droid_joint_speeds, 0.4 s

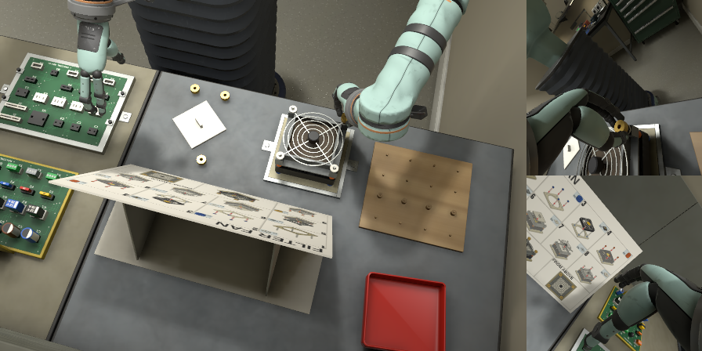R joints 121 25 -119 104 -126 59 -81, 463 15 244, 0 0 -100, 100 0 0, 81, tips 13 -10 103, 18 89 104, 3 90 105. L joints 30 68 -41 83 146 -124 -85, 339 405 100, 0 0 -100, 80 60 0, 13, tips 12 -25 104, 21 -51 105, 6 -51 105. Torso joints 376. Base. Camera 843 374 933, -38 -10 -92, -25 97 0

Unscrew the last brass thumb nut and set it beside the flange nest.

[0.00, 0.00, 0.00, 0.00, 0.00, 0.00, 0.00, 0.00, 0.000, 0.000, 0.000, 0.000, 0.000, 0.000, 0.000, 0.000, 0.000, -0.76, 0.32, 0.54, 0.37, -0.34, 1.64, 0.73, 1.00, 0.001, -0.008, -0.001, -0.003, 0.005, -0.002, -0.002, 0.005, -0.001, 0.000, 0.000, 0.000, 0.000]
